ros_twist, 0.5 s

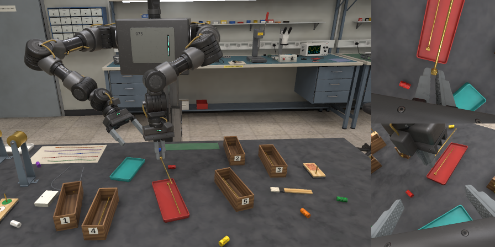R 528 -24 169, 37 68 -63, 88 -48 0, 110. L 592 96 122, 12 5 -99, 37 -93 0, 11. Base. Camera 1530 279 635, -92 -8 -37, -8 100 -2

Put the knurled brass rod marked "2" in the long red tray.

right_twist: {linear: {x: 0.000, y: 0.000, z: 0.000}, angular: {x: 0.00, y: 0.00, z: 0.00}}
right_gripper: {position: 0.110}
left_twist: {linear: {x: 0.052, y: -0.008, z: -0.069}, angular: {x: 0.01, y: 0.00, z: -0.02}}
left_gripper: {position: 0.000}
cmd_vel: {linear: {x: 0.000, y: 0.000}, angular: {z: 0.000}}
